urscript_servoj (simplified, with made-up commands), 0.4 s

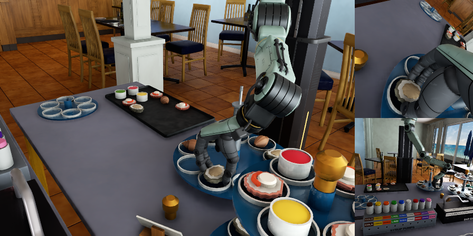R joints -42 33 47 -29 -103 126, 544 275 81, 0 0 -100, 9 -100 0, 46, tips 20 21 148, 31 85 150, 8 86 149, -13 51 67. Torso joints 826. Base. Camera 996 720 517, -54 -73 -43, -80 59 1
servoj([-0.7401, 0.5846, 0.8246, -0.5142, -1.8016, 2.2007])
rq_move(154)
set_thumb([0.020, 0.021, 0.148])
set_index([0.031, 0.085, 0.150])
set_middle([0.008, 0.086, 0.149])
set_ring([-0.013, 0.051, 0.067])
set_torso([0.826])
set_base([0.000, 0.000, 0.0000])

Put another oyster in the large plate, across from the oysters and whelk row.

servoj([-0.7384, 0.5898, 0.8031, -0.5127, -1.7860, 2.2072])
rq_move(186)
set_thumb([0.020, 0.033, 0.146])
set_index([0.031, 0.080, 0.149])
set_middle([0.008, 0.079, 0.147])
set_ring([-0.013, 0.051, 0.068])
set_base([0.000, 0.000, -0.0003])
